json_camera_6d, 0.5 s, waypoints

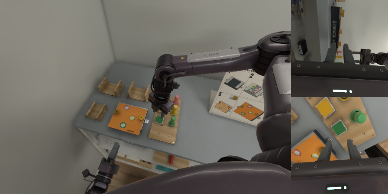R 67 80 667, 0 61 79, 71 56 -43, 39. L -140 239 648, 27 -77 58, 0 -60 -80, 18. Base. Head -18 52. Camera 1552, 0 -61 -79
{"right": {"position": [0.067, 0.080, 0.667], "rotation": [0.708, -0.558, 0.432, 0.706, 0.563, -0.430], "gripper": 0.039}, "left": {"position": [-0.140, 0.239, 0.648], "rotation": [-0.962, -0.218, 0.166, -0.001, -0.603, -0.798], "gripper": 0.018}, "base": [0.000, 0.000, 0.000], "head": [-0.314, 0.909]}

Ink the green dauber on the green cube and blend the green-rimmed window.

{"right": {"position": [0.144, 0.089, 0.667], "rotation": [-0.007, -0.792, 0.611, 1.000, -0.007, 0.002], "gripper": 0.039}, "left": {"position": [-0.139, 0.239, 0.648], "rotation": [-0.962, -0.217, 0.166, -0.002, -0.603, -0.797], "gripper": 0.018}, "base": [0.000, 0.000, 0.000], "head": [-0.313, 0.909]}
